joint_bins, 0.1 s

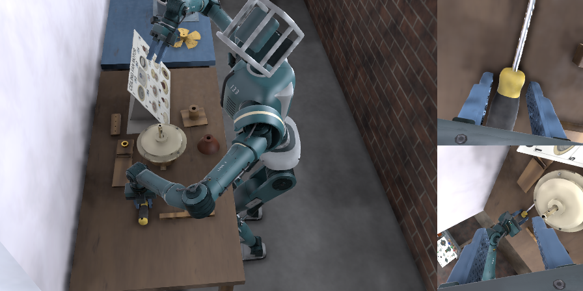R joints 104 59 -68 120 -75 70 -77, 421 -123 400, 41 58 -71, -42 -57 -71, 50. L joints 82 55 -104 96 -97 70 -43, 459 290 19, 0 0 -100, -100 -6 0, 39. Torso joints 350. Base. Camera 221 1126 1371, -3 -64 -76, -100 1 3

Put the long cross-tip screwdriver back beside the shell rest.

128 128 128 128 128 128 128 115 128 128 128 128 128 128 128 101 128 128 128 128
